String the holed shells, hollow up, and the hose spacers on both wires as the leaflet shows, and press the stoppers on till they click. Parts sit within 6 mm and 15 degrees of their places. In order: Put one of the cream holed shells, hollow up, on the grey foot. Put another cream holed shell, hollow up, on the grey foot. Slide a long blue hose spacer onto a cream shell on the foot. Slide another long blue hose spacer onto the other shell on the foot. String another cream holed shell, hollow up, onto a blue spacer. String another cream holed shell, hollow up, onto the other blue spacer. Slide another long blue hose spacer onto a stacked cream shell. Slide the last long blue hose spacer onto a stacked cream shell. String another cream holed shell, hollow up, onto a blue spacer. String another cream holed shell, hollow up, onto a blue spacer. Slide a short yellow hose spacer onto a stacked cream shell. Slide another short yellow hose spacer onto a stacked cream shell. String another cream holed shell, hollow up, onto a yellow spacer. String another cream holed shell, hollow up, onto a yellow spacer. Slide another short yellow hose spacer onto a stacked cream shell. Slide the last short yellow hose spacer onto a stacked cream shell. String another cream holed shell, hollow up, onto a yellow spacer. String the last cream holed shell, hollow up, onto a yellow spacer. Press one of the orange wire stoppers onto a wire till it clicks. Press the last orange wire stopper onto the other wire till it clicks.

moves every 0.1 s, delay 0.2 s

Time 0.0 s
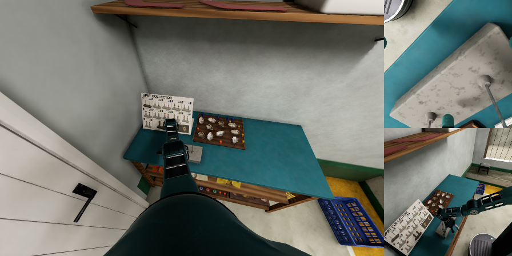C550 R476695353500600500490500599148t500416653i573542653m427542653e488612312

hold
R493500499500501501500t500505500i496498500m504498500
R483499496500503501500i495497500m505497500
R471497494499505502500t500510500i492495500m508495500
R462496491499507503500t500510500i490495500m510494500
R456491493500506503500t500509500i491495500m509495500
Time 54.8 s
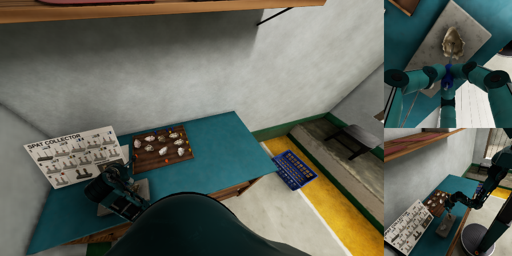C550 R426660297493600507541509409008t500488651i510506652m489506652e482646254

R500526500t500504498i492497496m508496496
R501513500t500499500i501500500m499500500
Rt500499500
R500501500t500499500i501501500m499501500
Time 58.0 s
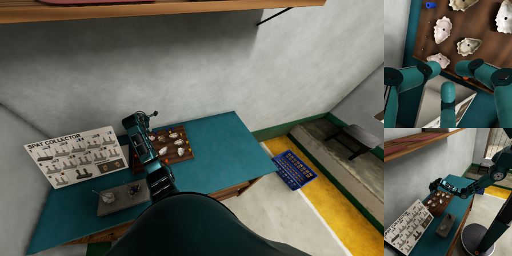C550 R433652375486595526508528404022t500481652i516510652m483510653e474629290

R503505542504502501500
R502503535504501501500
R501502528504501501500
R500501519
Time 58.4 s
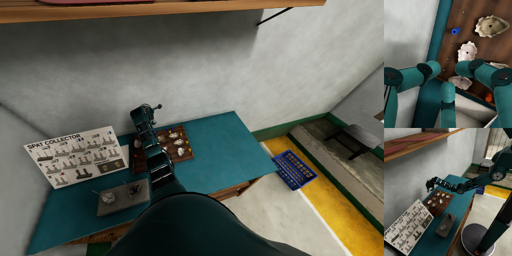C550 R434654394485594531505532405022t500481652i516510652m483510653e474619301

R500500509
hold
hold
R500501499
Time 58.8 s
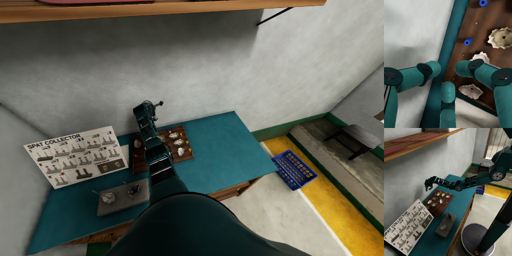C550 R434655401485593534504535406022t500481652i516510652m483510653e473612306

R500504499e500505499
R500510500e500511500
R499517500e500518500
R499523500e500521500
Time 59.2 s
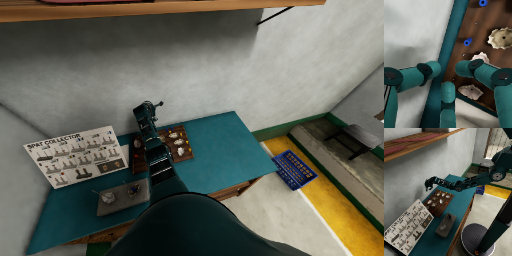C550 R434655401485593534504535406022t500481652i516510652m483510653e473612306

R500526500e500522500
R500525500e500521500
R500522500e500521500
R500521500e500521500
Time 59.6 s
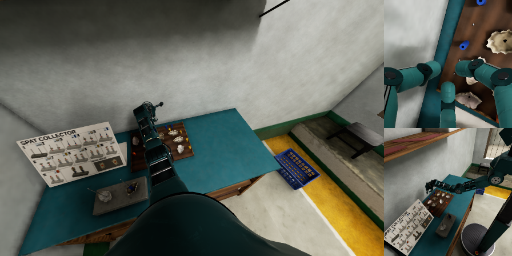C550 R434656401485593534504535406022t500481652i516510652m483510653e473612306

R500520500e500521500
R500520500e500521500
R500520500e500521500
R500520500e500521500
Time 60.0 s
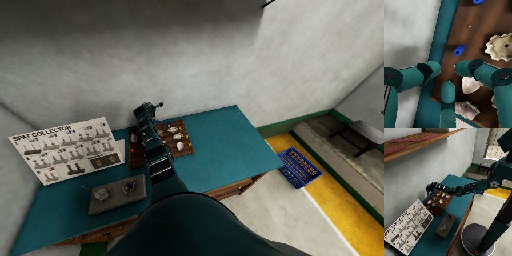C550 R434656401485593534504535406022t500481652i516510652m483510653e473612306

R500518500e500521500
R500513500e500520500
R500506500
hold
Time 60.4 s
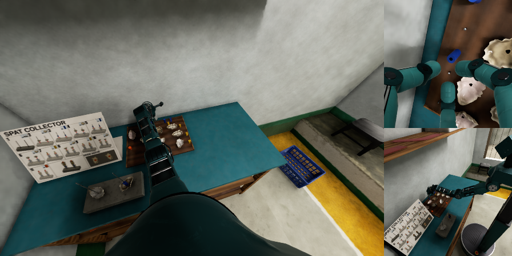C550 R434655401485593534504535406022t500481652i516510652m483510653e473612306

hold
hold
hold
R498509505t500498500i502501500m498501500
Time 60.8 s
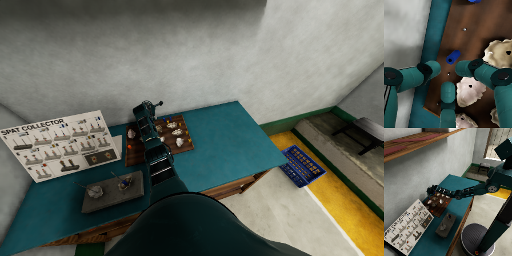C550 R434654401485593534504535406022t500481652i516510652m483510653e473613306

R497517509
R497518508
R498516504
R499517501
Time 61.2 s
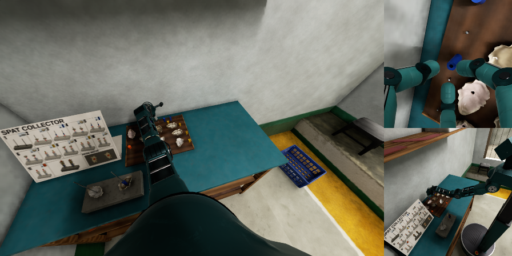C550 R433659403485593534504535406025t500479652i518510652m482510653e472610308

R500518500t500503500i498499500m503498500
R500514500t500505500i496498500m505497500
R500507500t500505500i496498500
R500503500t500505500i496497500m505497500
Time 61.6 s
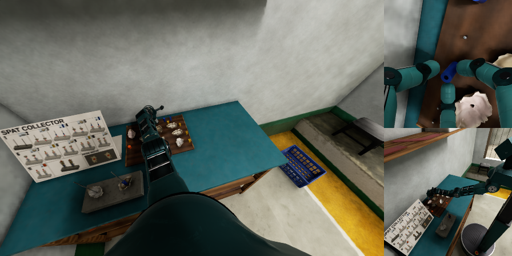C550 R433666404485593534504535406023t500481652i517510652m483510653e471606310

Rt500505500i496497500m505497500
R500496500t500505500i496497500m505497500
R501492500t500501500i499499500m502499499
R500487500t500506497i491495495m510494494
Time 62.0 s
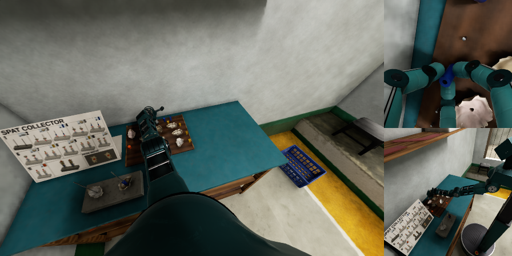C550 R433667404485593534504535406013t500486653i513508653m488507653e471605310

R500482500t500512493i484491490m517490489
R500477500t500516491i480488486m521488486
R500477499m521488486
R500485500
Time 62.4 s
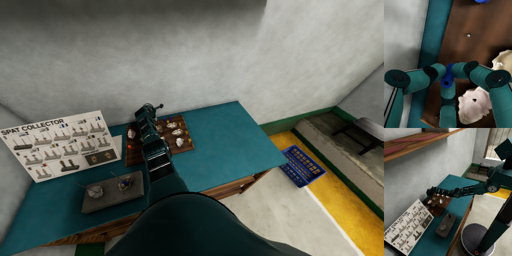C550 R433661404485593534504535406008t500489652i511507652m489506653e472607309

R500495500t500513492i482490488
Rm521488485
hold
R500499498
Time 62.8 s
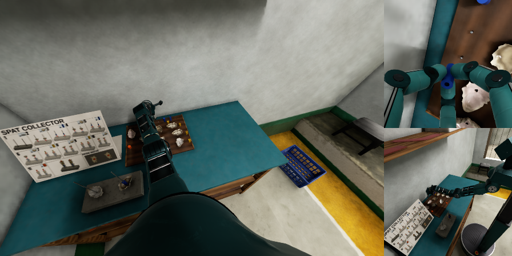C550 R433656404485593534504535406008t500489651i511506652m489506653e472608309

R497492490
R493485479499499500500
R490480469499497500500
R488477462499497500500
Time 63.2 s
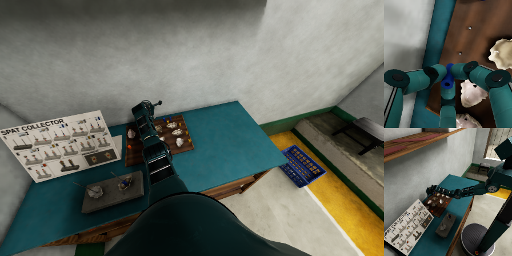C550 R432653401485593534504535406007t500489651i511506652m489506652e472610307

R487476458499497500500
R485477456498496500500
R485478455498495500500
R485478455498495500500
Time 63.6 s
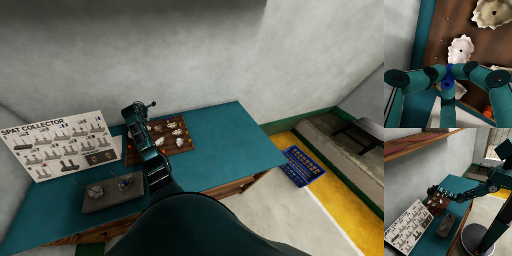C550 R428645387483593533508535406007t500489651i511506651m489506652e471620298

R485479454498495500500
R485480454498495500500
R485480454498495499500t500513494i482491489m521488486
R485480453498494499500i482491489
